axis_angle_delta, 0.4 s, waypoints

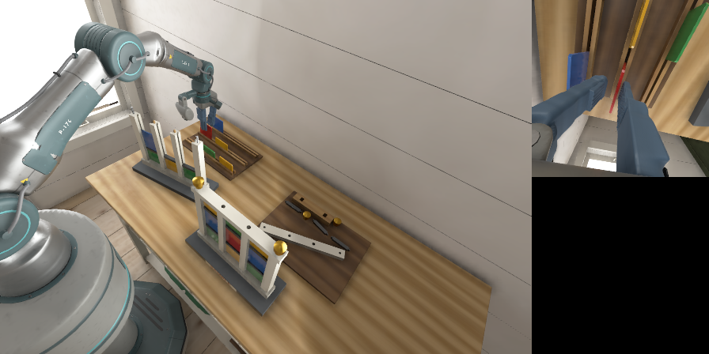R 730 152 815, 1 0 -100, -99 10 -1, 22. Base. Camera 91 -517 1500, 60 32 -73, 56 -82 11

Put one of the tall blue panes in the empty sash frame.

position: 0.0 0.0 0.0; rotation: -0.47 0.88 0.04 0.1; gripper: 0.3
